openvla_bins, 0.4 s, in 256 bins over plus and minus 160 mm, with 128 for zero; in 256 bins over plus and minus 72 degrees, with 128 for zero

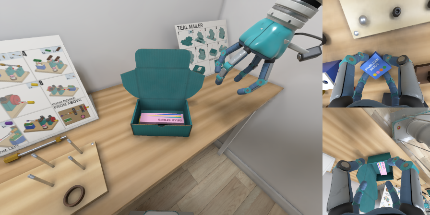R 179 -74 301, -29 61 74, -85 19 -49, 69, tips 0 -41 123, 41 0 123, 0 41 123, -41 0 123. L -768 319 151, 1 74 68, -41 62 -67, 48, tips 0 29 124, 31 0 124, 0 -32 124, -33 0 123. Base. Head 1 43. Camera 1169, 0 -73 -69

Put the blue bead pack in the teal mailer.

128 128 128 128 128 128 141 128 128 128 128 128 128 128 128 128 128 128 128 128 116 117 128 128 128 66 128 126 127 124 128 127 128 131 127 131 128 128 128 128 128 128 128
